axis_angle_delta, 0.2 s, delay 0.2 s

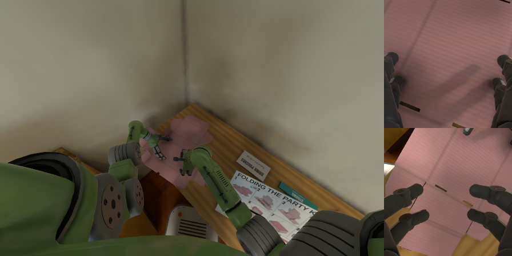R 372 103 111, 17 37 -91, 96 16 25, 57, tips 18 -39 141, 18 34 134, -18 34 134, -18 -34 134. L 489 259 25, -3 -63 -77, -100 4 1, 126, tips 18 74 146, 18 -74 146, -18 -75 146, -18 75 147. Base. Camera 102 10 839, 59 10 -80, 16 -99 0

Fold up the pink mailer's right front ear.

right position: -2.3 -0.8 -1.2; rotation: -0.40 -0.13 0.91 18.7; gripper: 4.9; thumb: 0.0 0.7 -0.6; index: 0.0 -0.3 -0.2; middle: 0.0 -0.3 -0.2; ring: 0.0 0.3 -0.2
left position: -0.5 -0.2 -1.0; rotation: -0.59 -0.64 -0.50 0.9; thumb: 0.0 0.0 0.1; index: 0.0 0.0 0.0; middle: 0.0 0.3 0.1; ring: 0.0 -0.9 0.3
base: 0.0 0.0 0.0
